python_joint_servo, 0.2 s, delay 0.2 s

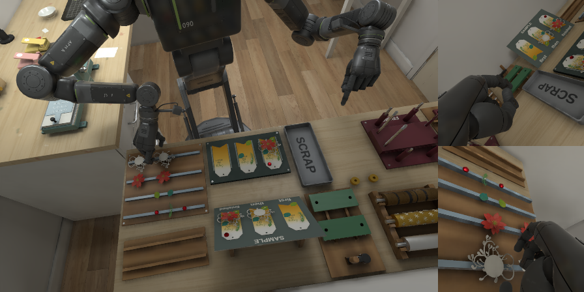R joints 55 63 -94 136 18 -94 115, 325 -271 35, 2 -1 -100, 82 -57 3, 30, tips 16 16 107, 16 78 108, 6 43 74, -10 41 66, -21 39 60. L joints 1 38 31 114 74 -85 -32, 391 383 163, 23 -16 -96, -80 54 -28, 0, tips 33 -78 94, 29 -110 122, 6 -40 64, -10 -38 59, -22 -38 55. Torso joints 373. Base. Camera 786 -104 747, -50 6 -86, 28 96 -9
right.servo_j([0.964, 1.094, -1.640, 2.368, 0.312, -1.637, 2.007])
right.gripper.move(0.030)
right.move_thumb(0.016, 0.016, 0.107)
right.move_index(0.016, 0.078, 0.108)
right.move_middle(0.006, 0.043, 0.074)
right.move_ring(-0.010, 0.041, 0.066)
right.move_little(-0.021, 0.039, 0.060)
left.servo_j([0.014, 0.656, 0.541, 1.995, 1.300, -1.487, -0.564])
left.gripper.move(0.000)
left.move_thumb(0.033, -0.078, 0.094)
left.move_index(0.029, -0.110, 0.122)
left.move_middle(0.006, -0.040, 0.064)
left.move_ring(-0.010, -0.038, 0.059)
left.move_little(-0.022, -0.038, 0.055)
torso.move(0.373)
base.move(0.000, 0.000, 0.000)

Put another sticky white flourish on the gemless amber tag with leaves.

right.servo_j([0.964, 1.088, -1.638, 2.366, 0.313, -1.641, 2.008])
right.move_thumb(0.015, 0.016, 0.107)
right.move_ring(-0.010, 0.041, 0.065)
right.move_little(-0.021, 0.039, 0.059)
left.move_index(0.029, -0.109, 0.121)
